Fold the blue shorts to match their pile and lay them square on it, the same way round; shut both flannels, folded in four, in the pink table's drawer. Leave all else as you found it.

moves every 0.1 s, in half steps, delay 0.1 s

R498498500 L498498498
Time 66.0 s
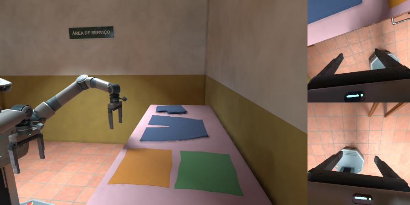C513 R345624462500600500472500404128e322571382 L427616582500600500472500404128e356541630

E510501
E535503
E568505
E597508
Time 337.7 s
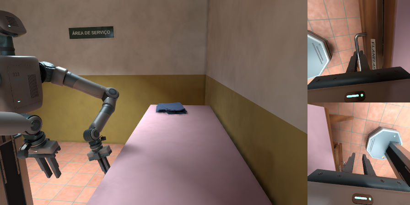C513 R392618430508595529401505511029e356521339 L431665501532595496594467489012e421560577

L531498505
L531498507
L529498507
L527498507
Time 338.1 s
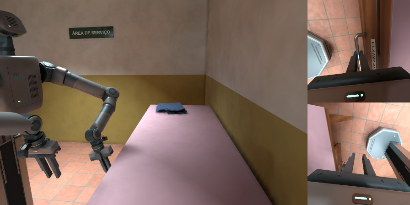C513 R392618430508595529401505511029e356521339 L433665501532595496594467489012e421559576

L527498507
L527498507
L527498507
L529498507
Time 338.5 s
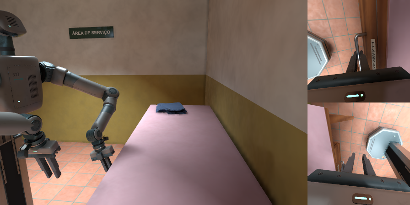C513 R392618430508595529401505511029e356521339 L435665500532595496594467489012e422559576

L500500502500500500500
hold
hold
hold
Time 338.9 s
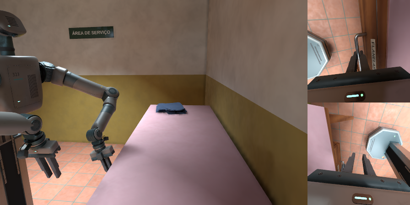C513 R392618430508595529401505511029e356521339 L435665500532595496594468489012e421559576

hold
hold
L500500502500500500517
hold
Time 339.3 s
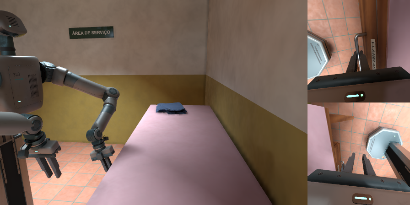C513 R392618430508595529401505511029e356521339 L435665500532595496594468489012e422559576

L500500502
hold
L498496502
L494482503
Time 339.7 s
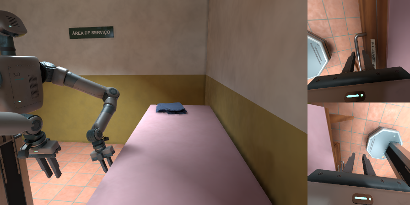C513 R393618430508595529401505511029e355521339 L435666501532595496594468489029e421559576

L490464503
L479444506
L465430510500500500510e512464517
L452426519e511462523
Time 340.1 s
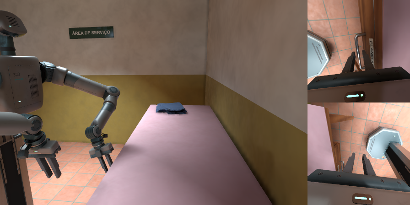C513 R392618430508595529401505511029e355521339 L433660501532595496594468489029e422557578

L441428529500500500519e507464529
L438432539
L441434547500500500510
L445436554
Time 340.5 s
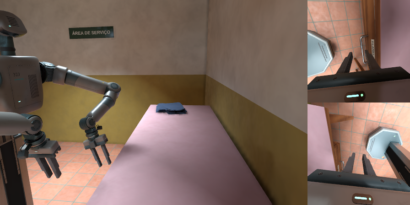C513 R392618430508595529401505511029e355521339 L424648505532595496594467489059e423551582

L450438560
L451442566
L455446571
L462452573e483466566
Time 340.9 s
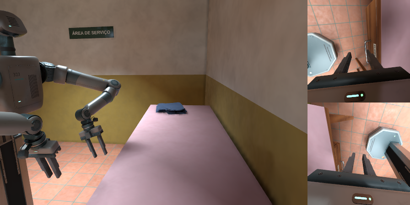C513 R392618430508595529401505511029e355521339 L416638515532595495594467489059e422547592

L469458570e481466564
L474468559e482472554
L481476546
L487484530
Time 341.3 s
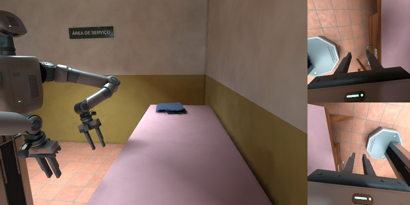C513 R392618430508595529401505511029e355521339 L411631526532594495594467489059e419542603

hold
L497496506
hold
hold
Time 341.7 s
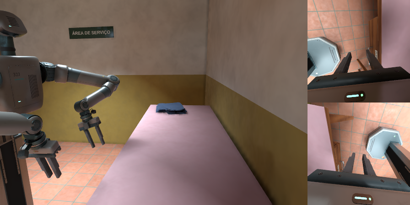C513 R392618430508595529401505511029e355521339 L410630528532595496594468489059e417540606

hold
hold
hold
hold
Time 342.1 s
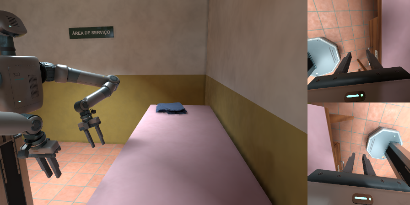C513 R392618430508595529401505511029e355521339 L410630528532595496594468489059e417540606

hold
hold
hold
hold
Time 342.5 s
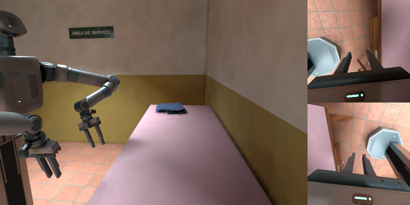C513 R392618430508595529401505511029e355521339 L410630528532595496594468489059e417540606

done
